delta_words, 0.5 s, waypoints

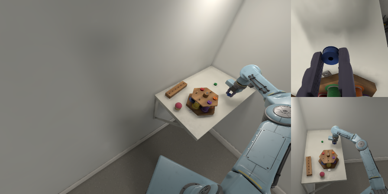R 608 594 526, 0 100 1, 34 1 -94, 23. Base. Camera 655, 0 76 65, 100 0 0

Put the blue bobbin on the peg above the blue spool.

R left 175 up 91 near 16 ccw 13 tipleft 1 close 23 B500500500
